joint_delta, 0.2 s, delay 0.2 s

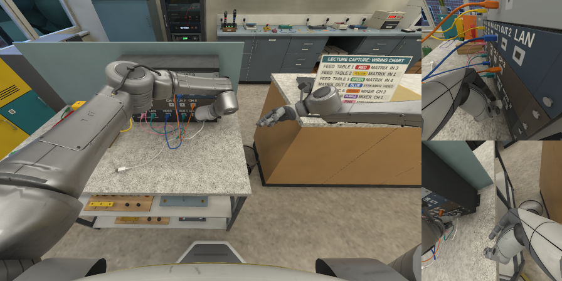R joints 79 79 -104 96 -24 33 -157, 605 -222 997, -30 85 -43, 81 -1 -58, 11, tips 15 31 134, 17 70 135, 7 47 80, -11 43 71. L joints 92 18 -94 64 -119 95 -9, 735 40 929, 57 0 -82, 6 -100 4, 5, tips 16 -33 135, 17 -59 136, 7 -49 68, -11 -46 60. Torso joints 713. Base. Head 0 48. Camera 135 -3 1410, 67 0 -74, 0 -100 0

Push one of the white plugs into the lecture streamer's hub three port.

R500499500499500500500501t500500500i500500500m500500500r500500500 L499498500492499497495495t505471490i506528487m500500500r500500500 B500500500 E500499
